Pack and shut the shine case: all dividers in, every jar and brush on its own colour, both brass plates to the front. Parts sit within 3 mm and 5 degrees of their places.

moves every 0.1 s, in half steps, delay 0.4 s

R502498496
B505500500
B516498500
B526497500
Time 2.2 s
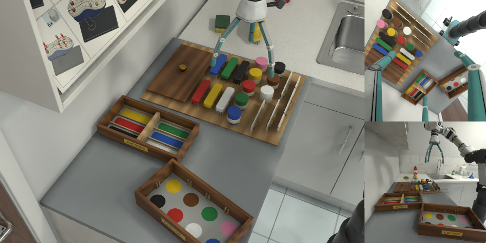C548 R541689478500600500470500404175t500404700i583548700m417548700e626608504

B526497500
B516499500
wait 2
R504494492
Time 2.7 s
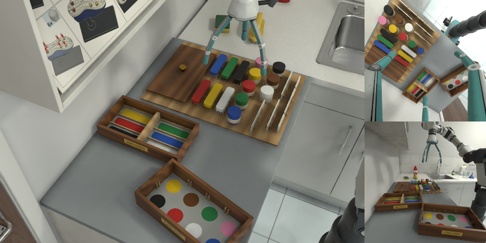C548 R534689481500600500470500404175t500404700i583548700m417548700e620608507

hold
hold
hold
hold
hold
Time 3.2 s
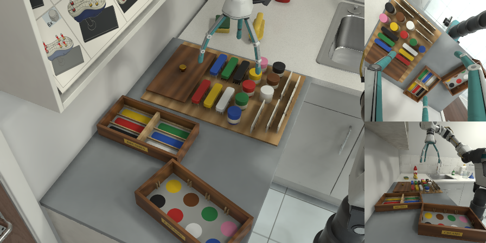C548 R532688482500600500470500404175t500404700i583548700m417548700e617608508

hold
hold
R503496498
R504496502498498501500
R507494507498498504500
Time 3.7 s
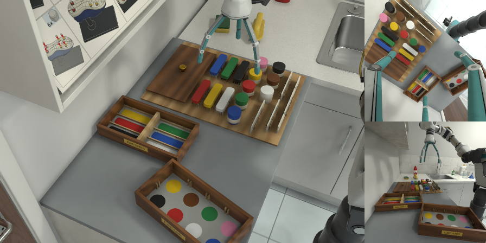C548 R532689482500600500470500404175t500404700i583548700m417548700e617608508

R511492512496496505500e528512512
R513490515496494508500e538512513
R515488519494492509500e545514515
R518486522491490511500e551522521
R520486525489488512500e558528523
R522488528489486515500e563534524
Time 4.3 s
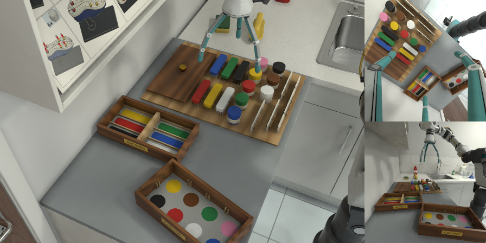C548 R532688483499600499472498404175t500404700i583548700m417548700e619609509

R524488527488484518500e569542525
R524490525488482521500e570548527
R522492521486478522500e572558530
R521494517485476525500e570566532
R519496514485472527500e569576533
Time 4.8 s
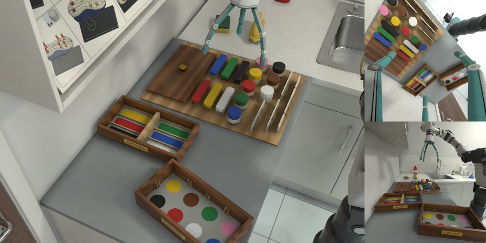C548 R535686488491599492479490403175t500404700i583548700m417548700e629613513

R515498507486468532500e566584532
R511500498485464535500e559594532
R504502488485462537500e549602532
R497502478484458540500e539610532
R489502466486456544500e524616532
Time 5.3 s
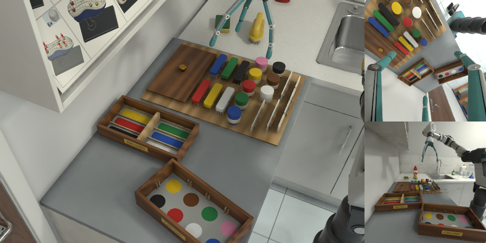C548 R539684492477595479497478403175t500404700i583548700m417548700e644624518

R483498454487452545500e510620532
R476494441488448550500e496620529
R470490428490446553500e481622528
R465486417493444553500e464616525
R465492415498444550500e449604521
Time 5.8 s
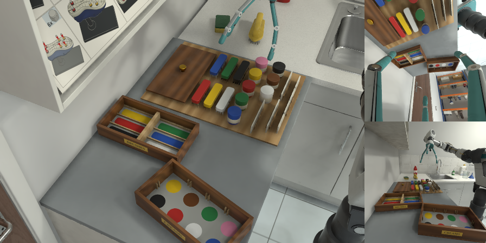C548 R538684489461583460531471409175t500404700i583548700m417548700e653643524

R468516422506448540500
R472538432512450528500e431574513
R476554437518452522500e431540509
R477558435523450518500e430516507
R479560432527448518500e423516505
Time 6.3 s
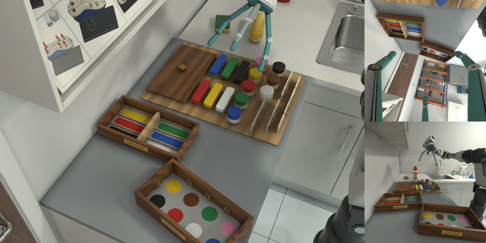C548 R532682475454564439570485430175t500404700i583548700m417548700e648668530

R481558430529448517500e416512502
R483556429531446517500e411504498
R484552431533446516500e410492497
R487550436535446515500e413482494
R489546442536448514500e410472489
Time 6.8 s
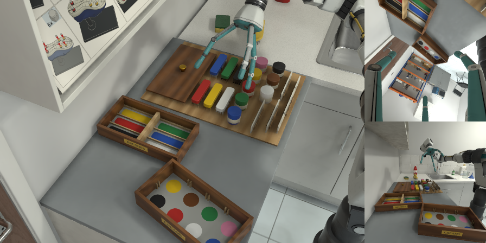C548 R528693461466565432591505459175t500404700i583548700m417548700e631679532

R490544451538448513500e416464488
R492540460540450512500e422456486
R493538468541452510500e428452484
R495534479541454510500e434444482
R495528486540456509500e443442481
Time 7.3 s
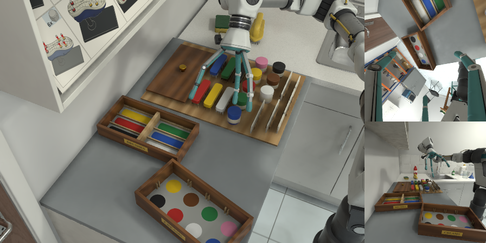C548 R525705448484577438598521500175t500404700i583548700m417548700e611678531

R497524495539460507500e448442478
R496520501538464505500e456440479
R494518509537468504500e465442481
R495512513535470505500e468446478
R494510516532474504500e474450479
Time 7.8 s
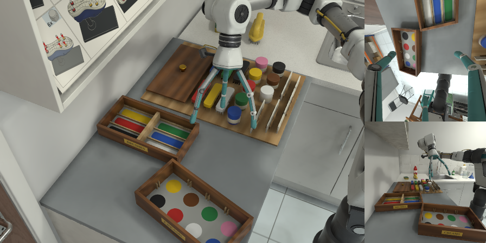C548 R524714444495591459589522539175t500404700i583548700m417548700e595668527

R495506518528476502500e480454482
R497504517526480502500e486454483
R497500517523484501500e491462487
R499498516520488501500e492470488
R499498513514490500500e494482492
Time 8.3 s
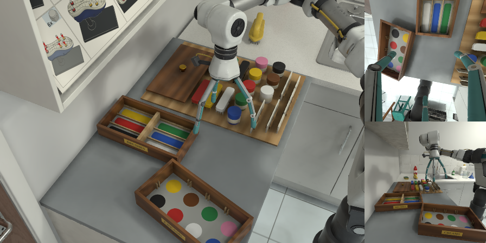C548 R523718447499598482577512563175t500404700i583548700m417548700e586656522

R498498508510492500500e499486496
hold
R500498500503498501500
hold
hold
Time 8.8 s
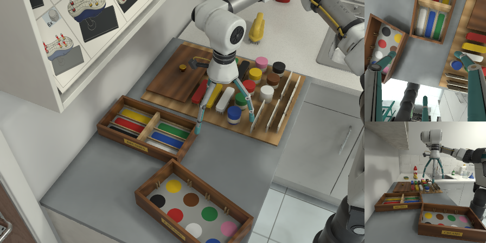C548 R522719452500600497569502573175t500404700i583548700m417548700e583648519

hold
hold
R504496495
hold
R503496493
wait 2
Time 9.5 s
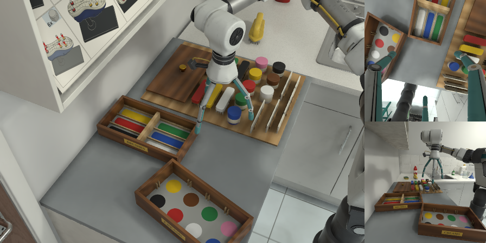C548 R522719453500600500567500574175t500404700i583548700m417548700e582647518

hold
hold
R496506481t500504500i496498500m504498500
R490516458t500510500i491495500m509495500
R478534423t500512500i490494500m510494500
R468548393t500502500i499499500m501499500
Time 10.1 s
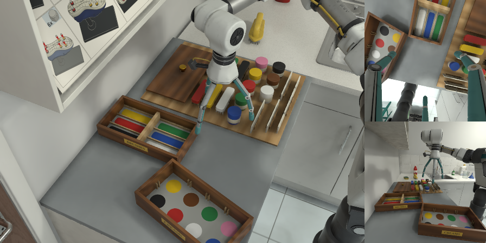C548 R522719453500600500567500574175t500404700i583548700m417548700e582646518

R461560369t500509502i489494503m511494503e394510425
R457566357t500502500i498499500m502499500e387512408
R455570351501500502500t500503499
R455570351t500501499i499500499m501500499
R459566356t500515502i481489502m519489502
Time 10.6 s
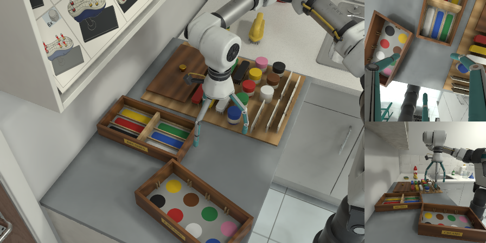C548 R518725441500600500567500574160t500413700i575543700m425543700e573647513

R463560370t500503500i498499500m502499500
R471548398t500495499i506503498m494503498
R480534426
R490518458
hold
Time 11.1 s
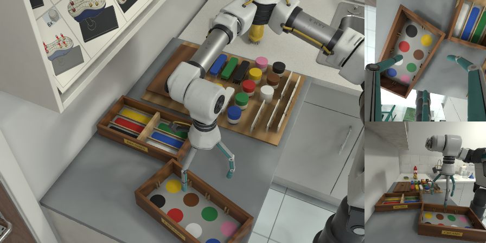C548 R509739411501600501567499574128t500427701i560535702m440535702e550651491

R500500493
hold
R501498497500500500500
hold
hold
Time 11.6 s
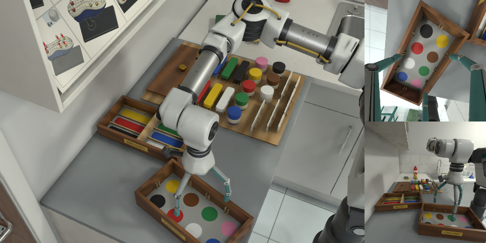C548 R505745400500600501567500574150t500418700i570540699m430540699e541655479

R504514495
R507530495
R505542497
R503542498
R503540498e496520498
R502534496t500498500i502501500m498501500e497518499
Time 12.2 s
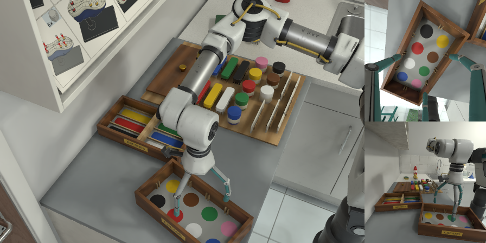C548 R505746400500600500567500574150t500418700i570540699m430540699e541655479

R502524496t500492500i507504500m493504500e499510503
hold
hold
Rt500495499
hold
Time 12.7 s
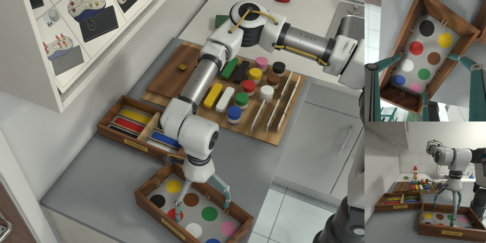C548 R506754399500600500567500574151t500418700i571541699m429541699e540659478

Rt500494498i501501500m499502500
Ri501502500
Rt500493498
hold
Rt500492498
Ri501503500m499503500
Rt500491498
R502500499500498500500
R501500502500492500500t500490497
R503500508500486500500m499504499
R505500514500478500500t500498499i497500501m504501501
R505498521500470500500t500506501i490496502m511498502
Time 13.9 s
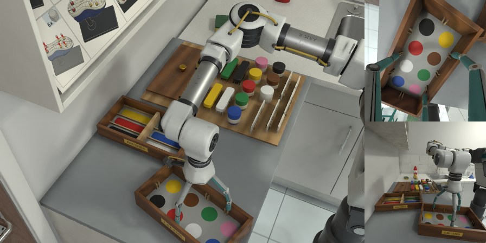C548 R506756399500600500567500574163t500413700i578544700m423544700e540660478

R505498525500464500500t500508502i488494503m513497503
R506498530502458499500t500507501i493495501
R508498533502454499500t500493498i509505497m491509496
R509500535500452500500t500491498m487513495
R508498536500450500500m485514495
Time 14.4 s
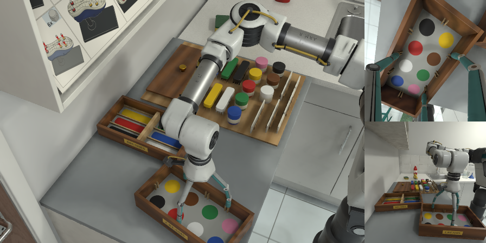C548 R506756402500600500559500580158t500413700i574543701m425540701e541660480

R507498534500450500500t500493498m487516495
R507498532502450499500t500490497m487517494
R507498532503450501500t500488497m487518494
R507498532503450501500t500486496m487520493
R507498532502448499500t500484495m486521492e518500526
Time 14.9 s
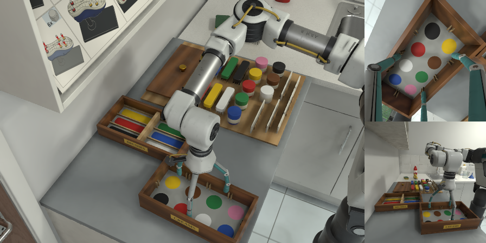C548 R507756409500600500532500595155t500418701i577544699m428536702e544661486

R506498530502448499500t500483495m485523492e518498522
R505498528502450499500t500481495m484524491e516498523
R507498527503450501500t500480494m483525490
R508498529501450502500t500479494m481527490
R507498527500450500500t500478493m480528489
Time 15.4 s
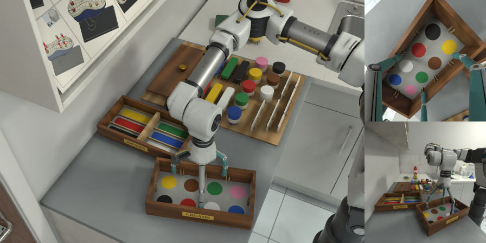C548 R508756416500600500497500600156t500419701i577545699m427537701e548662492

R507498527502450499500t500477493m478530488
R507500527502450499500t500475492m477531487
R508498526500450500500t500474491m476533486
R510498525500450500500t500473491m475535485
R510498525501450502500m474536484
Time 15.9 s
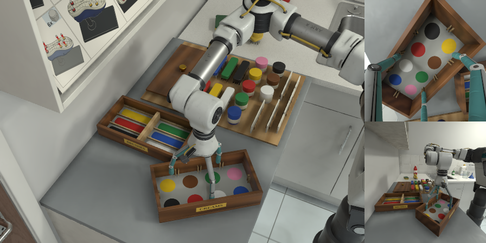C548 R509756422500600500463500593156t500418701i577545699m428537702e552661497

R509498523501450502500m472537483
R509498523500452500500t500473490m471539482
R509500523500454500500m470540481
R508498519500460500500m469541480
R507498514501466502500m469541479
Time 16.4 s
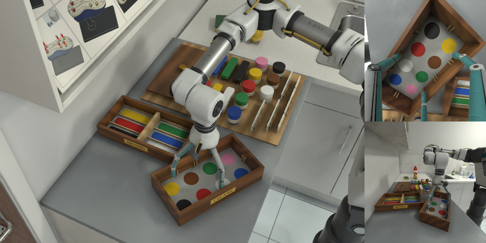C548 R511756428500600500433500574156t500417701i577545699m429536702e556662501

R505498511501472502500m469541479
R506498508501478502500m468542478
R503500505
hold
R502500499503496501500m467542477
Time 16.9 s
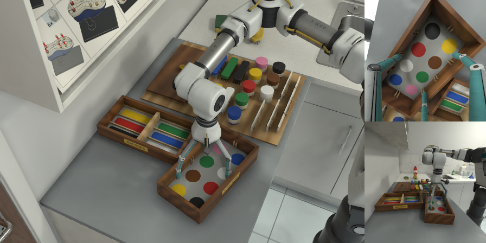C548 R512756433500600500414500551155t500419701i577545699m429538702e559663505

hold
Rt500493497i495497500m493513495
Rt500498498m498505497
Rt500499498i495497500m500502498
Rt500502500i494496502m504499501
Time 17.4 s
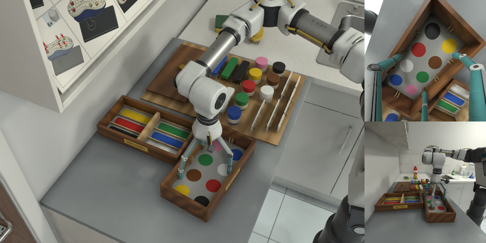C548 R513756434500600500410500543155t500420701i577545699m429539702e560663506

R501496497t500515501i479488503m520490502
R501496497500498500500t500523502i470483503m529484502
Rt500495499i505503498m494503498e503494501
hold
Rt500484498
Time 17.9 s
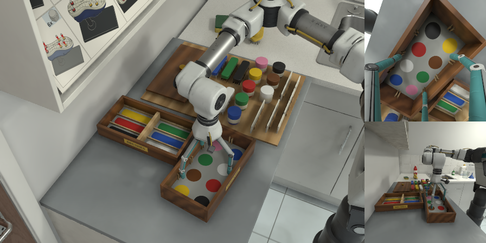C548 R513756434500600500409500542148t500420700i571541700m430539700e560663506

hold
Rm498502500
Rt500498500i502501500m497503500
Rt500491500i507504500m491507500
R501498497t500497500i501500500m497504499
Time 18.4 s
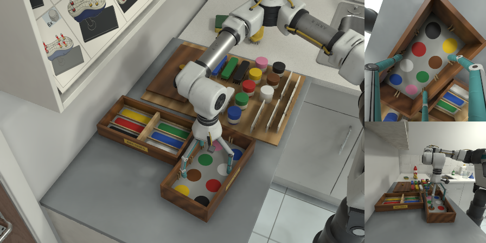C548 R513756434500600500409500542145t500421700i568539700m432538700e560662506

Rt500499499i497498500m499503499
Rt500508500i485492502m511496500
Rt500519502i474485503m525488502
Rt500498499i502501499m498502499
hold
Ri516509498
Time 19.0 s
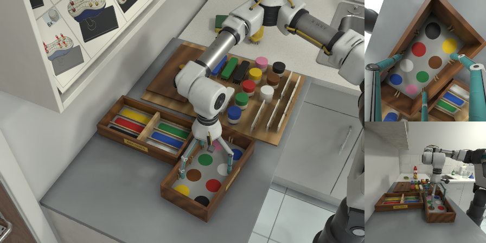C548 R513756434500600500409500542149t500420700i571541699m430538700e560662506

Rt500497500
R501498497
hold
Rm497503500
hold
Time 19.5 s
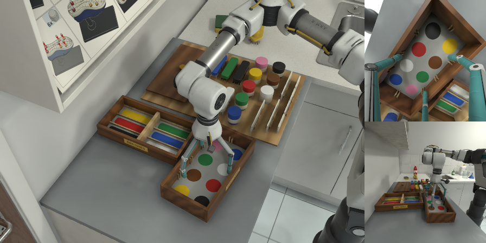C548 R513756434500600500409500542145t500420699i568539700m432539700e560662506

Rm497503499
Rm498503499
Rm497504499
Rm497504499
hold
Rm497505499
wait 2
R501486497m496505498
R501472497t500498499m496506498
R501454497
R506444501t500501500i498499500m502501500
R526438516t500508500i493496499m508496500
R551444538t500513501i490494500m512492501
R583464567t500512500i490494500m511492501
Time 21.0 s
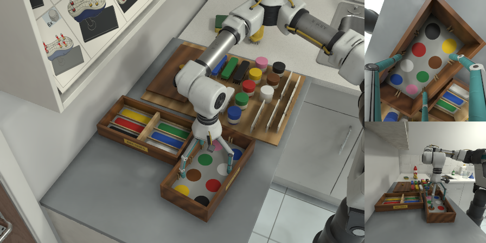C548 R513755434500600500409500542148t500421700i570540700m430540699e560661506

R611486591t500512500i489494500m511493500e625500586
R629502605500502500500t500511500i490494500m510494500e654510593
R637508610t500512500i489494500m510494500
R638510609t500512500i489494500m511494500
R637510607t500512500i489494500m510494500
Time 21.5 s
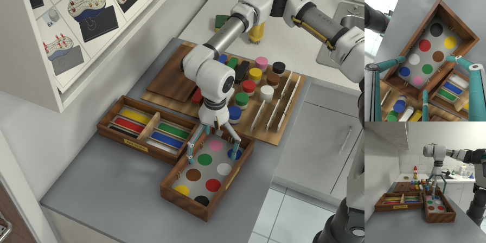C548 R519744440500600500409500541125t500432700i560535700m440535700e569657512

R637510607t500512500i490494500m510494500
R637510607t500512500i490494500m510494500
R637510607502502499500t500512500i490494500m510494500
R636510608t500512500i490494500m510494500
R628510601t500512500i490494500m510494500
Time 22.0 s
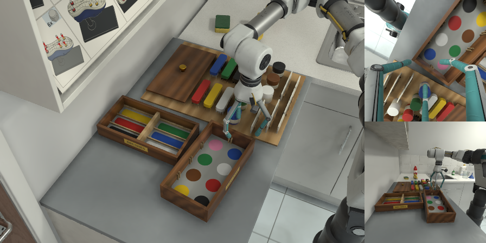C548 R546745463499600499409499542086t500452700i543525699m457525699e604662529

R617510592t500513500i490494500m511494500e696568435
R592508570502502496500t500513500i490494500m511494500e649556441
R566506549t500506500i490494500m511494500
R538504527t500505500i496498500m504497500
Ri496498500m504497500
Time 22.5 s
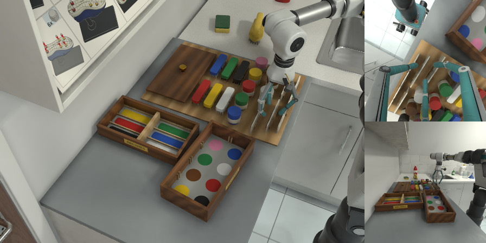C548 R573748485499600499410499543048t500472700i527516700m473516700e651675529

Rt500507498i493496498m507496498
Rt500516494i480489492m520489492
Rt500501500i499499500m502499500
Rt500494503i506503503m494504503
Rt500492503
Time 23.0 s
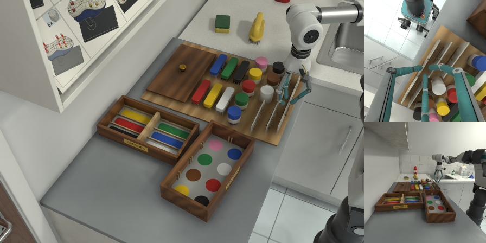C548 R587749496500600500410500543021t500485700i515509699m485508700e672682521

hold
R499498498
hold
hold
hold
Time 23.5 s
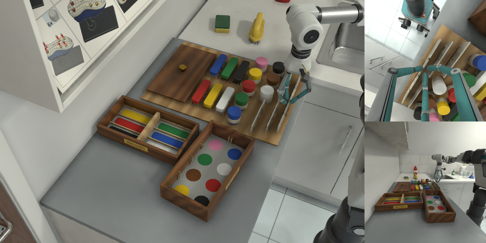C548 R587749496500600500410500544014t500486700i512507699m489507699e672682521

R499512496
R499526496
R501540497
R501546497
R501542497
R501536497
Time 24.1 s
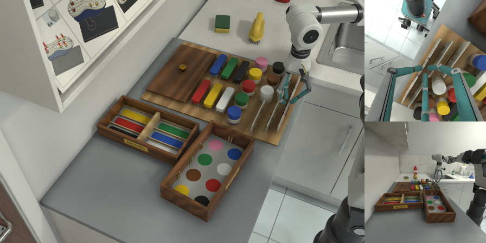C548 R587750496500600500410500544016t500485700i512507700m488507700e671682521

R501522497
hold
hold
Rt500504500i497499500m503498500
Rt500506500i495498500m505497500
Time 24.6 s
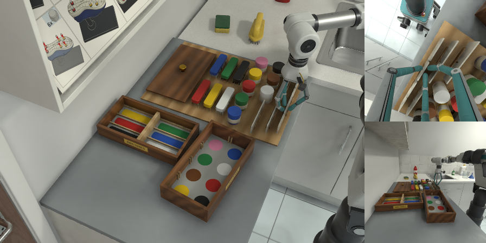C548 R587759496501600500410500544016t500485700i512507700m488507700e671681521

Rt500506500
Rt500506500i495497500m505497500
Rt500501500i496497500m501499500
Rt500500499i495496499
Rt500506498i496496498m505496498
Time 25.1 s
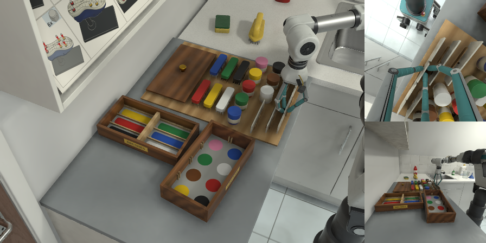C548 R587760496500600500410500544010t500489700i510506700m490506700e671681521

Rt500515494i487491493m515491493
Rt500522491i479486488m524486488
Rt500523490i475484486m525484486
Rt500522491
Ri477484487
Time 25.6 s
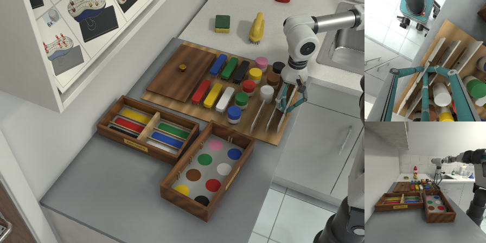C548 R587760496500600500410500544004t500490700i505504700m493505700e671681521

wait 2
R501478497e510512493
R497458495
R484436480
R464424462
R433426435502502499500i477485487
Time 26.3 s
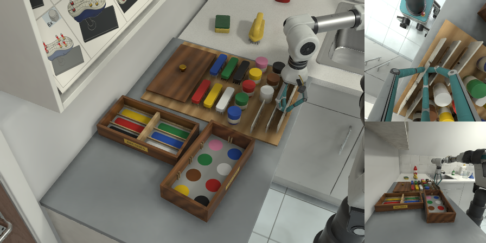C548 R587760496500600500410500544000t500493699i504504699m496504699e671681521

R407434411502504499500
R387448393502506499500
R380460383e287418533
R378474380500506500500t500522491e284424511
R380484379500506500500e286432485
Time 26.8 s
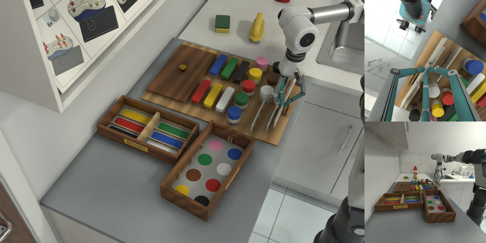C548 R580747490500600501410500544000t500493699i504504699m496504699e663679525

R380490379500506500500e292444464
R379494377500506500500e303456447
R379496377e317466432
R379498377501504502500e332472422
R378498380501504502500
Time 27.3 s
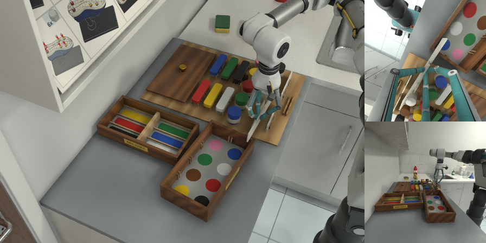C548 R555741467501600502412500548000t500493699i504504699m496504699e617663532

R378498380501506502500
R387500389
R401502398501504502500
R423504420499504503500
R445502441
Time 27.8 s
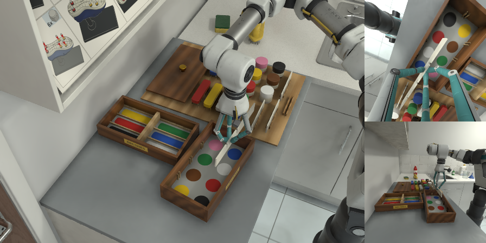C548 R529741443502600503414501551000t500493699i504504699m496504699e577654517

R469500466
hold
hold
R501498497
hold
